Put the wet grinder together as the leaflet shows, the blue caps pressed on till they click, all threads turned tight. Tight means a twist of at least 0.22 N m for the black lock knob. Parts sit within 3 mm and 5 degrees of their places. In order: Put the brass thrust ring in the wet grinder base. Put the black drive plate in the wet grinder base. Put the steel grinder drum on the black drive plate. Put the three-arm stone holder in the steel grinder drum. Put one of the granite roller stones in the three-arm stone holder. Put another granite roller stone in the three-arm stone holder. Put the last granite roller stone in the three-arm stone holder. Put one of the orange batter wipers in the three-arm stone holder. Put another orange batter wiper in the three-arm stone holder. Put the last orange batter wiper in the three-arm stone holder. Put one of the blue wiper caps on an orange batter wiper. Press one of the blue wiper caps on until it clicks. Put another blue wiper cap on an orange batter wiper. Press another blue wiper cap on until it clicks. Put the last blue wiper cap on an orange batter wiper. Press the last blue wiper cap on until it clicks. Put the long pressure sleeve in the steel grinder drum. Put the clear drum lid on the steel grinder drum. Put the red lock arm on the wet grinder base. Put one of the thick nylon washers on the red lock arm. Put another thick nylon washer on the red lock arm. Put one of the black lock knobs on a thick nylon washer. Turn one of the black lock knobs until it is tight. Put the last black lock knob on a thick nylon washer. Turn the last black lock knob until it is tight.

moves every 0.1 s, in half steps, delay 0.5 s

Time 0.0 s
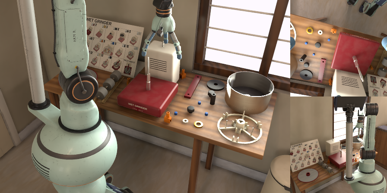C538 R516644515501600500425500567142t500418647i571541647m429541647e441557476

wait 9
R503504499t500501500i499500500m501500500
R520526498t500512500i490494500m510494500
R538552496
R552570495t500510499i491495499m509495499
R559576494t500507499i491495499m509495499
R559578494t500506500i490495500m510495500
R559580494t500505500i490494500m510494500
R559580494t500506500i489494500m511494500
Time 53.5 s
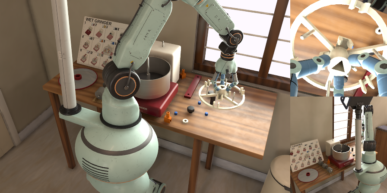C538 R581691517502600499422502562031t500477645i521513646m481511645e519572498

R423438542
R420444543
R418452547
R413460549
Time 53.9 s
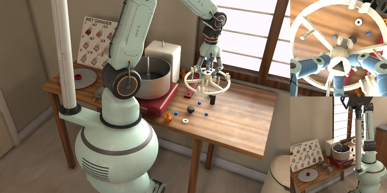C538 R565676526502600499422502562031t500477645i521513646m481511645e501564496

R411470550
R408480551i466478474
R407488553
R406494555
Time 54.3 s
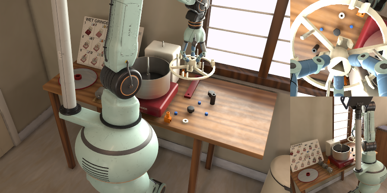C538 R548664535502600499422502562031t500477645i521513646m481511645e487559490

R406498555
R410500552
R413504549
R430514539
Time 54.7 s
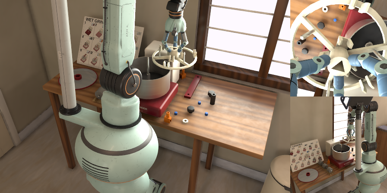C538 R528658546502600499422502562031t500477645i521513646m481511645e479558485

R458528524
R482528512
R496514505500502500500
hold
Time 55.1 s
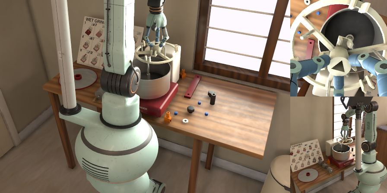C538 R508657558502600499422502562031t500477645i521513646m481511645e479557484

hold
R501506498501498503500
R503516499500498504500
R503522499
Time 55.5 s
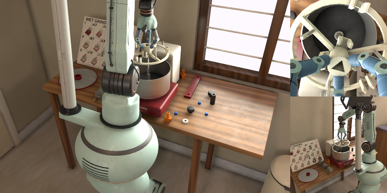C538 R500662562501600499422501562031t500477645i521513646m481511645e480558487

R500526500
R500530500
R500538500
R500552500
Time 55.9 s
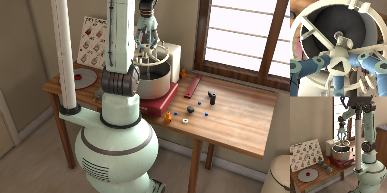C538 R500664562501600500422501562031t500477645i521513646m481511645e480558488

R500562500
R500566500m533483477
R500562500
R500550500
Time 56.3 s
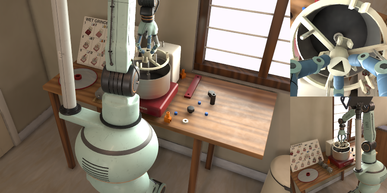C538 R500670562500600499421500562031t500477645i521513646m481511645e481559491

R500534500
R501524498
R501522498
R500526500
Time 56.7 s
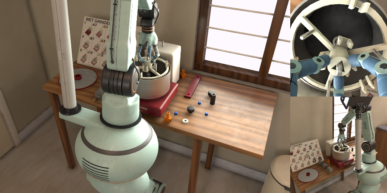C538 R500684562500600499421500562031t500477645i521513646m481511645e483561499

R500532500
R499532502
R500528500
R500516500
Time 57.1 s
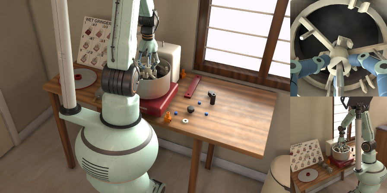C538 R500692562500600499421500562031t500477645i521513646m481512645e485563506

hold
hold
R499500497t500521490i472482482m525486485
R499500497499498502500t500507497i490493496m509495496
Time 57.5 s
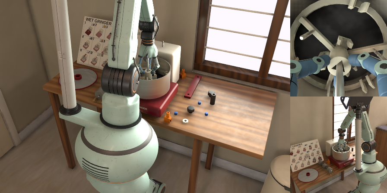C538 R500699562500600499421500562031t500477645i521513646m481512645e487566511

R500500500t500499500i501500500m499500500
Rt500497500i503501500m498502500
Rt500496500i503502500m497502500
R500498500
Rm497502500
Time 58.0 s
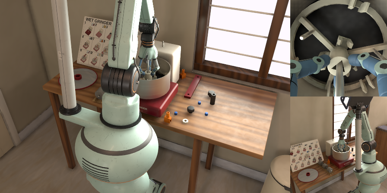C538 R500700562500600500421500562031t500477646i521513646m481512645e487566513

Rt500498500i501501500m496502500
Ri501500500m497501501
Rt500498501i501500500m497501501
hold
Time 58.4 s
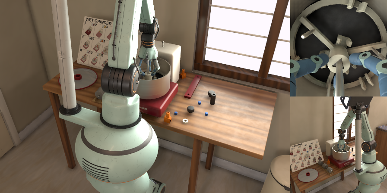C538 R500700562499600499421500561037t500473646i524514646m479513646e487566513

hold
R500466500
R500428500
R501406498
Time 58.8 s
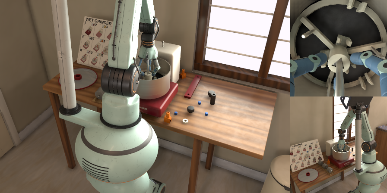C538 R500700562499600499421500561044t500470646i526515646m475515646e487566513

R499398502500502500500
R491398505500506500500
R478404511497510501500t500494500i505503500m495503500
R451430525495524502500t500487500i512507500m489507500
R425464541493538501500
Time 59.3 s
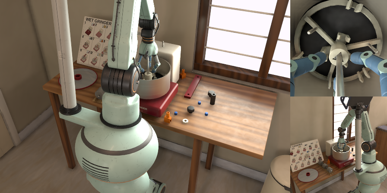C538 R500690562499600499421500561045t500469647i526515646m473515646e484562503

R412498551493548501500m493504500
R413526549492550503500
R417548544492552503500
R421562541491552501500
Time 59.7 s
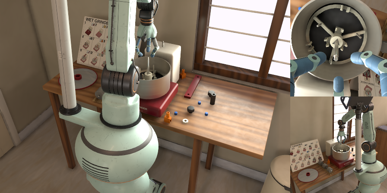C538 R498670563499600499424500565048t500468647i527516647m473516647e481559493

R428570540491550501500
R431578537491550501500
R434582534493548501500
R437582533492548499500
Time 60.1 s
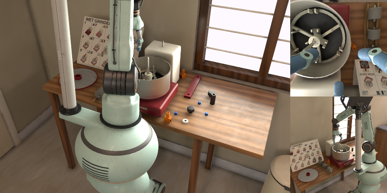C538 R480668573497600495449503586071t500456647i538522646m463522647e480561500

R437584533492548499500
R440584532492546499500
R450586527493538497500
R464584520494528498500
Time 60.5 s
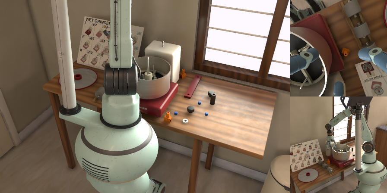C538 R464682581494599489485510598072t500456647i538522646m462522647e476568518

R479572509498516499500
R492552503
R498528499502502501500
hold
